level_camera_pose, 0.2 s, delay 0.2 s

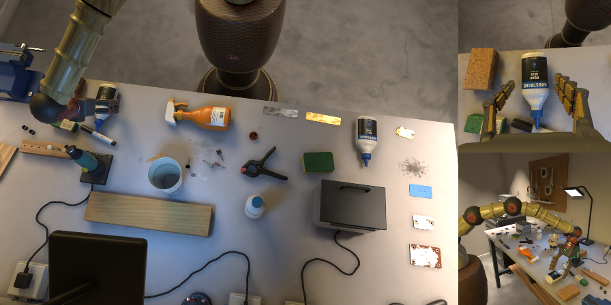R -438 947 512, 8 86 50, 99 0 -15, 94. Camera 988, 0 94 33, 100 0 0
R390737378508586550599500485094

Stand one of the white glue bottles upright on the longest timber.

R391738379508586550599500485057
